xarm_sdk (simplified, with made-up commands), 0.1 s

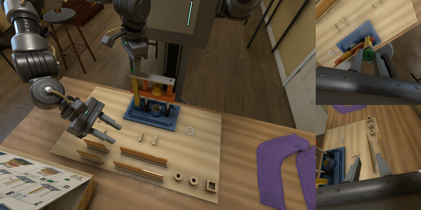R 637 -56 983, 0 77 -64, 100 0 0, 38. L 415 -63 1060, 5 -5 -100, -73 -68 0, 27. Base. Camera 829 128 1442, -59 -14 -80, -26 96 2
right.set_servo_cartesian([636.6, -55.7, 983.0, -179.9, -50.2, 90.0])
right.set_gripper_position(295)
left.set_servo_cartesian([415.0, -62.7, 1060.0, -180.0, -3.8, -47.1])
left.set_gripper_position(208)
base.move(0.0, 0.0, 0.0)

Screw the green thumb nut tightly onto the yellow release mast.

right.set_servo_cartesian([636.2, -55.6, 983.3, -179.9, -50.2, 90.0])
left.set_servo_cartesian([414.9, -62.4, 1058.6, -180.0, -3.8, -47.0])
left.set_gripper_position(170)
